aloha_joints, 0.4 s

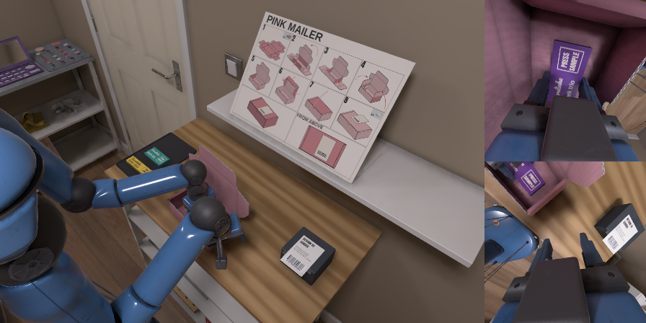R joints -4 -5 127 6 -102 -58, 452 -171 1007, 34 12 -93, 85 -45 25, 56. L joints -25 14 82 -1 -93 -65, 493 31 871, 5 0 -100, -100 0 -5, 57. Torso joints 779. Base. Camera 137 -588 1808, 47 55 -70, 76 -65 0
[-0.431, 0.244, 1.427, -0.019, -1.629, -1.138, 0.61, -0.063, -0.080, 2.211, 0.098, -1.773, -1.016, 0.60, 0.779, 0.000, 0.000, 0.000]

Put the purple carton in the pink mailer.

[-0.430, 0.246, 1.423, -0.019, -1.628, -1.138, 0.78, -0.063, -0.079, 2.211, 0.098, -1.774, -1.016, 0.60, 0.779, 0.000, 0.000, 0.000]
